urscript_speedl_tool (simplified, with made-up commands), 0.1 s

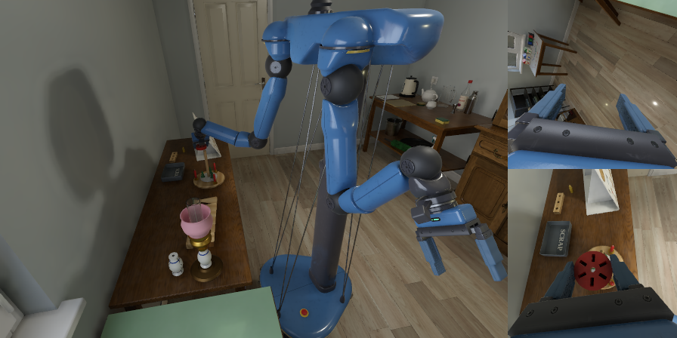R -351 625 1389, -21 78 59, 94 0 34, 64. L 396 439 327, 24 74 -63, -40 67 62, 94. Base. Camera 1668, -2 50 86, 100 5 0

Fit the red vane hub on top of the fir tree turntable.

right: speedl(in_tool([0.076, 0.056, 0.060, 0.00, 0.00, 0.00]), a=5)
right: rq_move(108)
left: speedl(in_tool([0.000, 0.000, 0.000, 0.00, 0.00, 0.00]), a=5)
left: rq_move(0)
set_base([0.000, 0.000, 0.00])
